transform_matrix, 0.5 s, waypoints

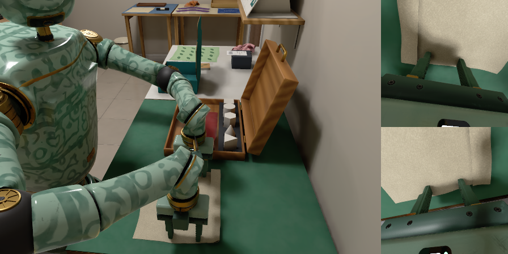R 514 -275 794, 0 -1 -100, 100 -3 0, 56. L 517 -60 794, 0 -1 -100, -100 4 0, 56. Base. Camera 571 -647 1360, -9 82 -56, 100 10 -1
right matrix: 0.031 1.000 0.002 0.514 0.999 -0.031 -0.014 -0.275 -0.014 0.003 -1.000 0.794; gripper: 0.056
left matrix: -0.042 -0.999 -0.001 0.517 -0.999 0.042 -0.005 -0.060 0.005 0.001 -1.000 0.794; gripper: 0.056
base: 0.000 0.000 0.000

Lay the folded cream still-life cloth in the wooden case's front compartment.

right matrix: 0.031 1.000 -0.007 0.513 0.999 -0.031 -0.015 -0.276 -0.016 -0.006 -1.000 0.790; gripper: 0.048
left matrix: -0.042 -0.999 -0.010 0.518 -0.999 0.042 -0.005 -0.060 0.006 0.010 -1.000 0.790; gripper: 0.048
